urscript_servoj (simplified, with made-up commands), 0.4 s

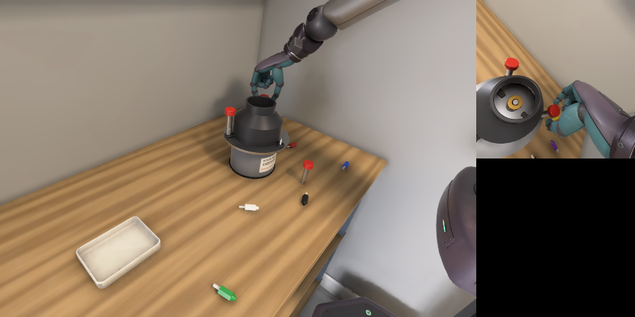R joints 12 34 -6 91 40 27 -55, 632 -109 192, -1 -1 -100, 99 14 -1, 20, tips 15 22 124, 15 72 125, 6 43 74, -10 40 66, -21 39 59. Torso joints 709. Base. Camera 307 546 483, 42 -70 -58, -82 -56 8
servoj([0.2109, 0.5856, -0.1080, 1.5802, 0.6899, 0.4797, -0.9602])
rq_move(201)
set_thumb([0.015, 0.022, 0.124])
set_index([0.015, 0.072, 0.125])
set_middle([0.006, 0.043, 0.074])
set_ring([-0.010, 0.040, 0.066])
set_little([-0.021, 0.039, 0.059])
set_torso([0.709])
set_base([0.000, 0.000, 0.0000])

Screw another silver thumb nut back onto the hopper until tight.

servoj([0.4799, 0.8080, 0.1678, 1.1970, 0.5812, 1.1079, -1.6739])
rq_move(200)
set_index([0.015, 0.071, 0.125])
set_middle([0.006, 0.043, 0.073])
set_little([-0.021, 0.039, 0.060])
set_base([0.000, 0.000, -0.0002])
